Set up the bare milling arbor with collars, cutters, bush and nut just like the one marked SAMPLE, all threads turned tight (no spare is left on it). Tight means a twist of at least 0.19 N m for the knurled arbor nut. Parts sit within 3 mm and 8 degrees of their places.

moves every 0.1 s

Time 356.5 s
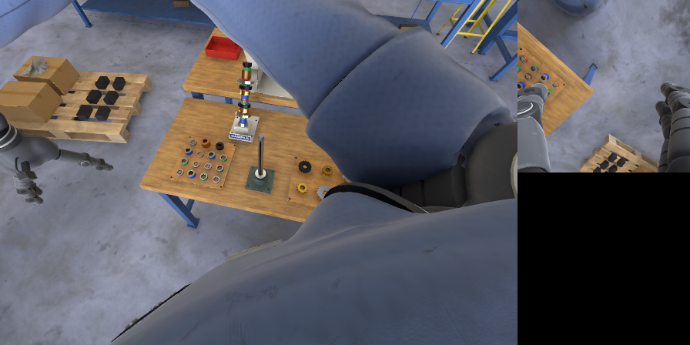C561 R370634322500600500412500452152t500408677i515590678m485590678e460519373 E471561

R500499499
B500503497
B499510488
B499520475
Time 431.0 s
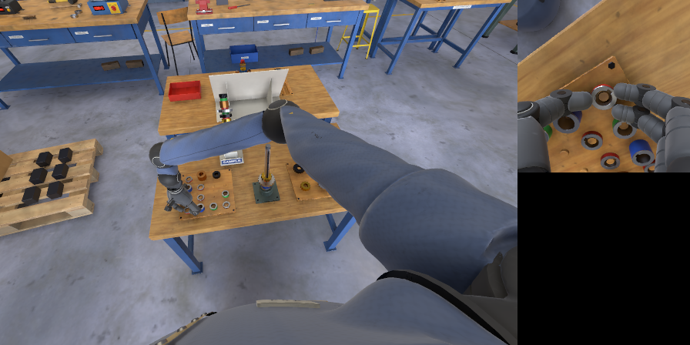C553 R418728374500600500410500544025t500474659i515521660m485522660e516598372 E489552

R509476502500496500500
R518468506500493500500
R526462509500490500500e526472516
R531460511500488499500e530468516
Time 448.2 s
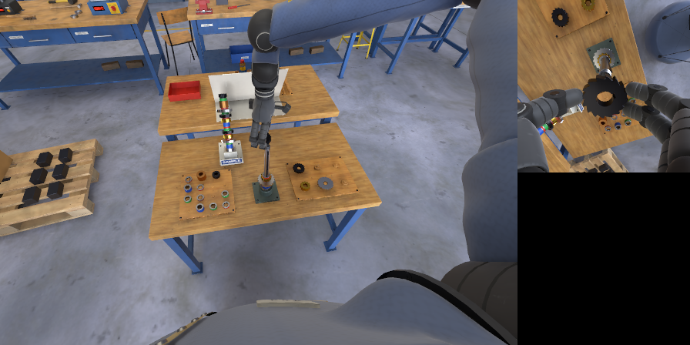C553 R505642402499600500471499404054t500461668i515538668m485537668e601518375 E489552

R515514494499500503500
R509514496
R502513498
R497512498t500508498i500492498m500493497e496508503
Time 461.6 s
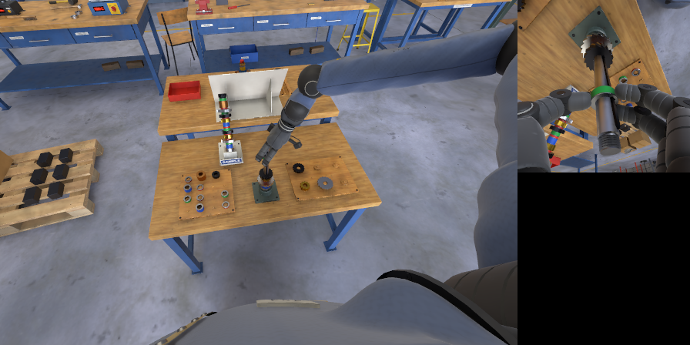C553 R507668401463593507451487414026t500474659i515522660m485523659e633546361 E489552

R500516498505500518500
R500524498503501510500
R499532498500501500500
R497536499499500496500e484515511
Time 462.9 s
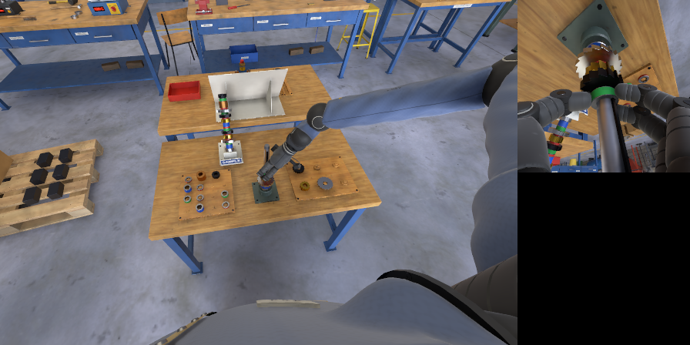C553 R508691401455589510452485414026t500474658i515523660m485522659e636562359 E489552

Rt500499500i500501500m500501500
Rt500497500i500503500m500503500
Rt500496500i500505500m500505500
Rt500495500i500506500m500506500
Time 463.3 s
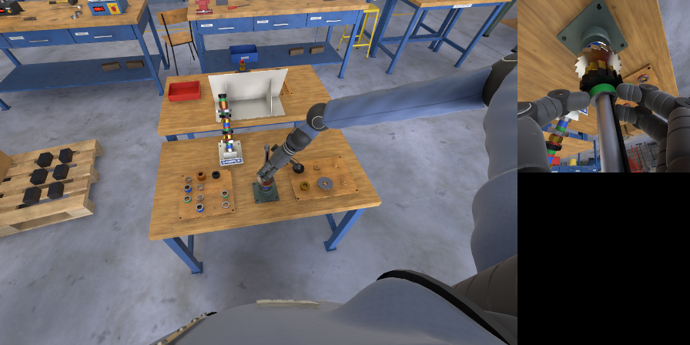C553 R507691401455589510452485413031t500471659i515525660m485525660e636562359 E489552

Ri500505500m500505500
Rt500499500
hold
hold
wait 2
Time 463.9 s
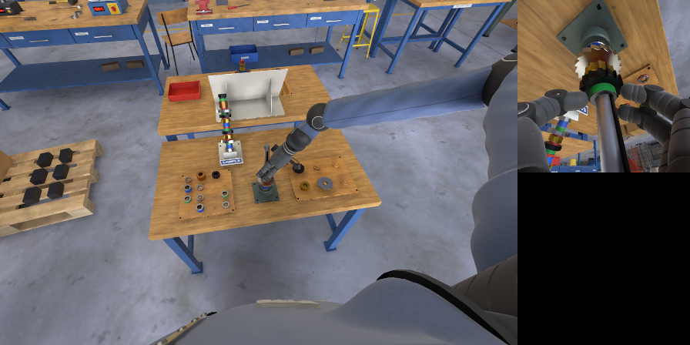C553 R507691401455589510452485414039t500468659i515530660m485529660e636562359 E489552

R505495491500502499500t500497500i500503500m500503501
R510491480499504497500
R506491467499508495500t500498500i500502500m500503500
R497496457498511493500t500501500i500499500m500499500e494497505
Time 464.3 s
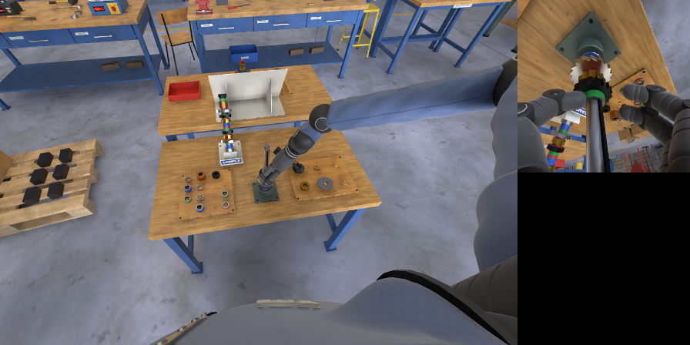C553 R510689393459590512446486417044t500466659i515532660m485532660e639561357 E489552

R483505456497512491500m500499500
R469512463496513491500
R461517474495514491500e444527530
R460520483495514491500e441539525
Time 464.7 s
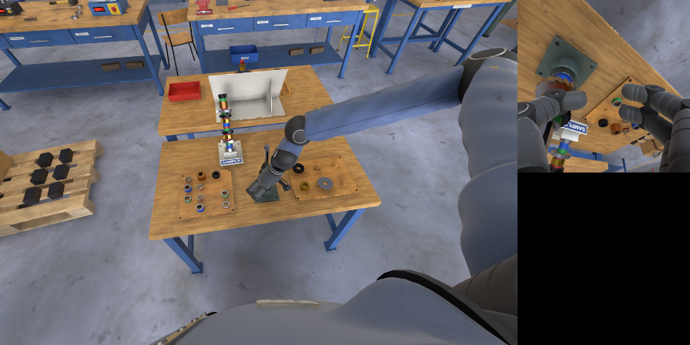C552 R500694378473595514429490431041t500467659i515531660m485531660e621566368 E489552

R459521490495514491500
R458521494495513491500
R456522499494513491500
R454524502494514492500
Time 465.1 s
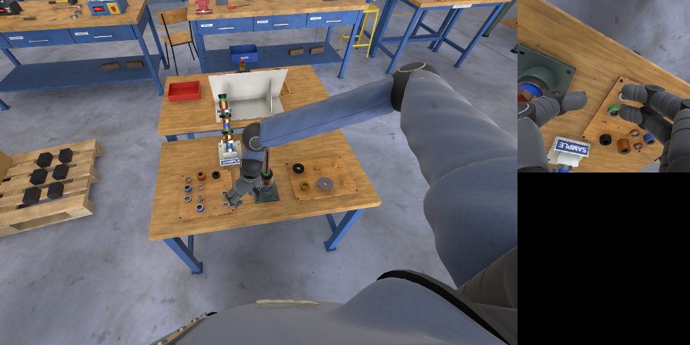C553 R482704375488599509415495448041t500467659i515531660m485531660e591578378 E489552

R454524506494514493500e431517511
R457524509494512493500
R464519510496509495500
R473514508498506497500
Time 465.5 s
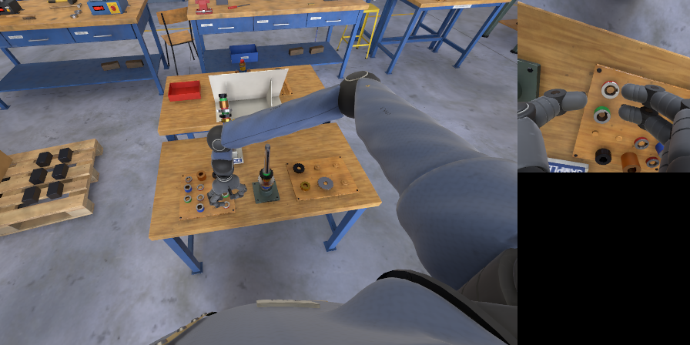C553 R465715379499600501406499465041t500467659i515531660m485531660e565585381 E489552

R484508504499504499500
R494502501
hold
hold
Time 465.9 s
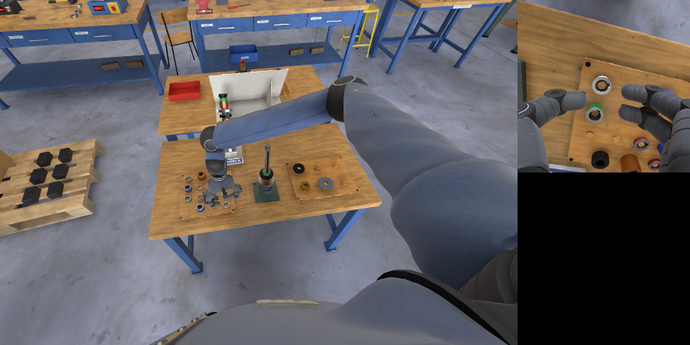C553 R461717380500600500405500468041t500467659i515531660m485531660e559587381 E489552

R500501499
R500508500
R501516500500499499500
R502520500
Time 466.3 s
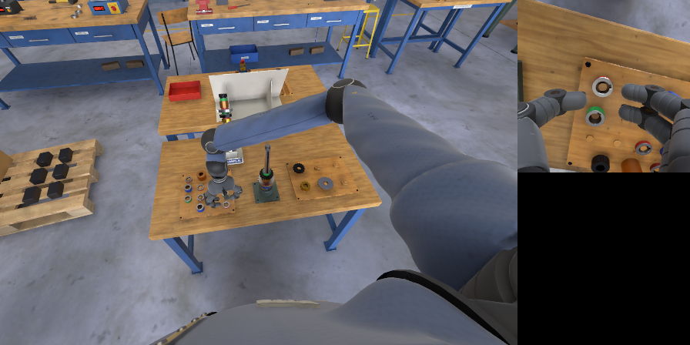C553 R461721381500600500405500468041t500467659i515531660m485531660e558590381 E489552

R501519499
R500515499t500502499i500498499m500498499
R499511499t500502500i500498500m500498500e497506498
R499506499501500500500e498502499
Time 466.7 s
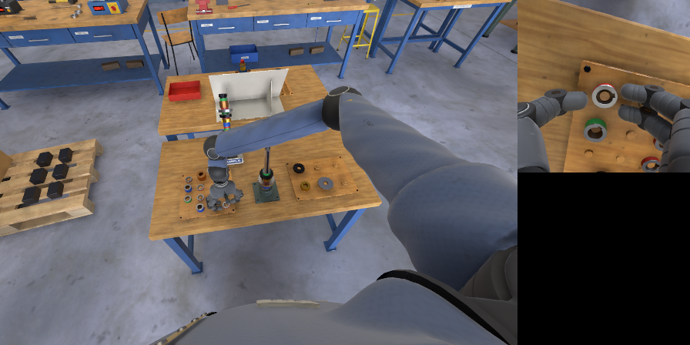C553 R462729381501600500406500467039t500469658i515530660m485530660e557594379 E489552

Rt500503499i500498499m500498499
Rt500501500i500499500m500499500
Rt500502500i500498500m500498500
Rt500503501i500496501m500496501
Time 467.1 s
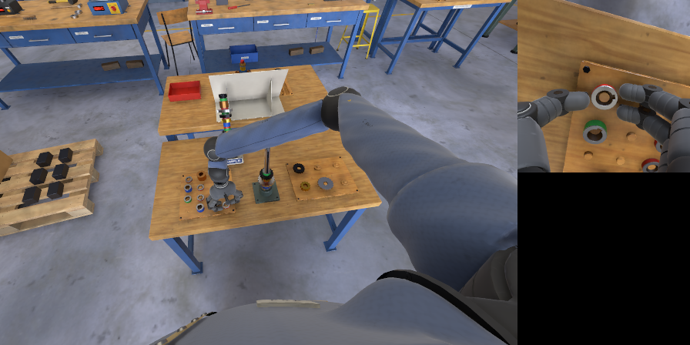C553 R462729381500600500406501467034t500471658i515528660m485528660e557594379 E489552

Rt500504500m500495500
Ri500495500m500495500
Rt500503500i500495500m500495500
Ri500495500m500495500
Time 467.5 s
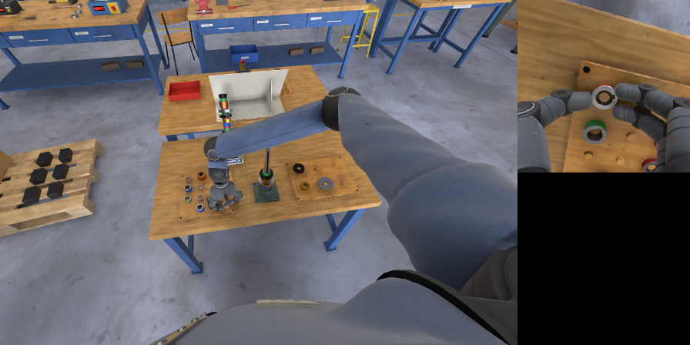C553 R462729381500600500406500467025t500475659i515522660m485522660e557594379 E489552

Rt500499500i500495500m500499500
Rt500500499i500499499m500499499
Rt500502498i500499498m500498498
Ri500500499m500499499
Rt500503499m500498499
Ri500498500
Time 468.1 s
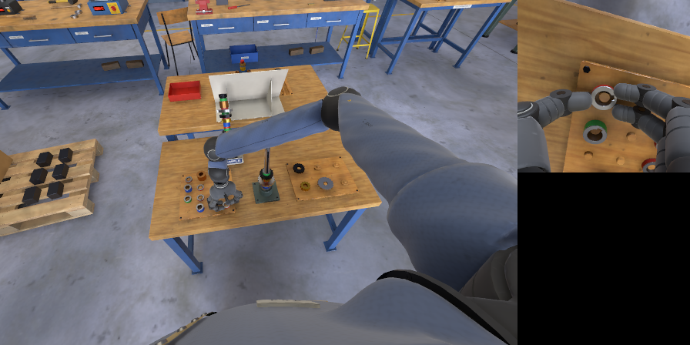C553 R462729381500600500406501467025t500474658i515521660m485522660e557594379 E489552

hold
hold
R499496499
R500491499
